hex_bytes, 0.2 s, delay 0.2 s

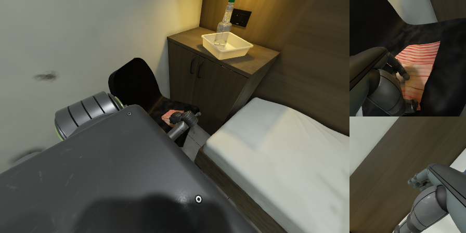R 804 442 -60, 0 1 100, 99 -13 1, 114, tips 18 -13 147, 25 124 148, 5 125 149, -15 125 145, -33 123 122. L 24 744 507, -3 100 5, 60 6 -80, 30, tips 15 -22 148, 18 -87 150, 7 -52 89, -12 -48 78, -25 -47 70. Camera 1202, 0 79 61, 100 0 0

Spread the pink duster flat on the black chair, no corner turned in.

7FE8037FB8008008000008008008008008008008008008008008008008008008008028067FE800800800B3D81A7617FF8038587EF8018007F2800800800800800800
